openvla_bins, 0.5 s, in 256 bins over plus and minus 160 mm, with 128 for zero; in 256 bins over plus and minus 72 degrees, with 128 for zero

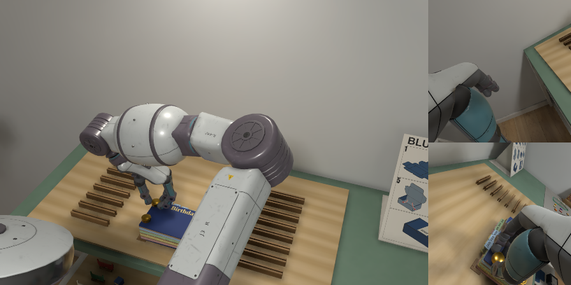R -163 158 1273, -1 80 61, 98 13 -16, 17, tips 20 39 154, 34 75 155, 9 77 154. L -714 -12 1236, -1 80 60, -21 59 -78, 119, tips 21 13 152, 30 -130 154, 6 -130 154. Base. Camera 985, 1 -80 -61

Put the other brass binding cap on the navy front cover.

128 127 129 128 148 144 59 128 122 128 128 135 128 128 133 129 128 128 128 128 128 128 255 128 128 128 128 128 128 128 128 128 128 128 128
